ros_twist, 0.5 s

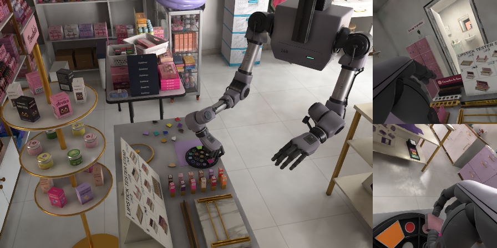R 436 -194 29, 0 0 -100, -14 99 0, 11, tips 16 28 108, 22 63 109, 5 45 63, -12 43 56, -28 40 50. L 570 188 312, 43 -33 -84, -86 13 -49, 96, tips 15 12 123, 26 -105 124, 5 -106 125, -16 -106 122, -40 -102 103. Base. Camera 1481 455 1102, -64 -50 -58, -62 78 0

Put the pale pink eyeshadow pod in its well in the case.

right_twist: {linear: {x: 0.002, y: 0.002, z: -0.003}, angular: {x: 0.00, y: 0.00, z: 0.02}}
right_gripper: {position: 0.000}
right_thumb: {thumb_x: 0.000, thumb_y: 0.000, thumb_z: 0.000}
right_index: {index_x: 0.000, index_y: 0.000, index_z: 0.000}
right_middle: {middle_x: 0.000, middle_y: 0.000, middle_z: 0.000}
right_ring: {ring_x: 0.000, ring_y: 0.000, ring_z: 0.000}
right_little: {little_x: 0.000, little_y: 0.000, little_z: 0.000}
left_twist: {linear: {x: 0.000, y: 0.000, z: 0.000}, angular: {x: 0.00, y: 0.00, z: 0.00}}
left_gripper: {position: 0.096}
left_thumb: {thumb_x: 0.000, thumb_y: 0.000, thumb_z: 0.000}
left_index: {index_x: 0.000, index_y: 0.000, index_z: 0.000}
left_middle: {middle_x: 0.000, middle_y: 0.000, middle_z: 0.000}
left_ring: {ring_x: 0.000, ring_y: 0.000, ring_z: 0.000}
left_little: {little_x: 0.000, little_y: 0.000, little_z: 0.000}
cmd_vel: {linear: {x: 0.000, y: 0.000}, angular: {z: 0.000}}
